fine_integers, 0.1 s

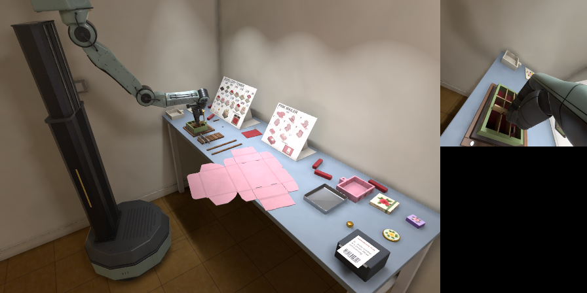R 582 242 75, -1 4 -100, -19 98 4, 0, tips 20 44 149, 22 61 150, 8 53 78, -13 50 69. Base. Camera 507 -1412 824, 12 86 -50, 99 -16 -5
58167,24212,7505,3033,-31244,-701,0,1962,4445,14870,2248,6145,14999,827,5346,7800,-1326,5035,6947,0,0,0

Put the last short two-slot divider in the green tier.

58181,24219,7008,3037,-31262,-702,27,2128,5335,14597,2250,5980,14895,828,5307,7797,-1322,4997,7017,-4,-1,-5
